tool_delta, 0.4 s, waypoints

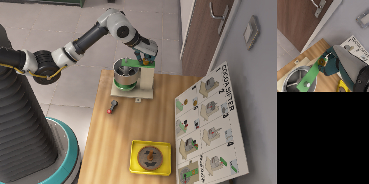R 60 742 731, 1 100 0, 98 -1 21, 11, tips 14 29 124, 20 65 125, 7 45 62, -10 43 56, -22 41 51. Base. Camera 924, 3 79 61, 100 -4 0

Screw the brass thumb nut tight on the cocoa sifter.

R500499489500500501514t500489500i499510500m500499505r500498503l500498503 B500500500
